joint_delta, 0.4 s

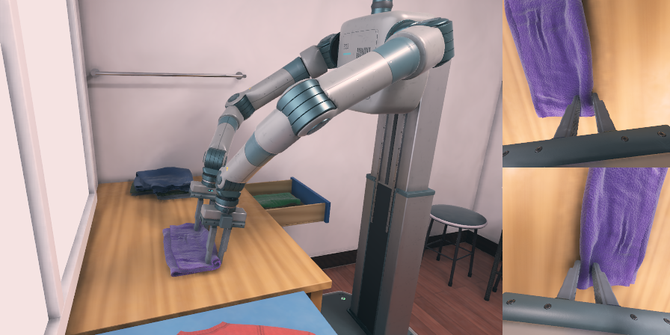R joints 57 23 -96 79 49 -62 -21, 625 -118 779, 21 0 -98, 98 0 21, 26. L joints 71 16 -124 78 61 -47 -6, 623 101 779, 21 0 -98, -98 0 -21, 26. Torso joints 896. Base. Camera 800 986 1335, -30 -91 -28, -95 30 3

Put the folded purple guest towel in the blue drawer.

R495502499503470512516491 L495501499500468504521492
